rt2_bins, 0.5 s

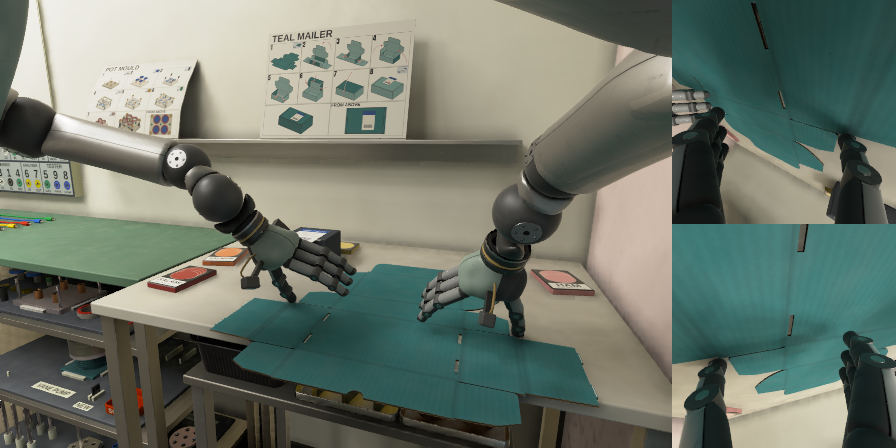R 570 -429 31, 49 24 -84, -13 97 20, 126, tips 0 -77 144, 23 74 147, 0 74 147, -23 74 147. L 547 -161 50, 44 -51 -74, 26 86 -44, 126, tips 0 74 146, 23 -74 147, 0 -74 147, -23 -74 147. Base. Camera -68 -441 315, 91 35 -21, 36 -93 0

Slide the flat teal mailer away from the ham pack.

0 113 168 133 128 128 128 0 128 129 128 128 128 128 128 128 128 128 128 128 115 168 134 128 128 128 0 128 129 128 128 128 128 128 128 128 128 128 128 128 128 128
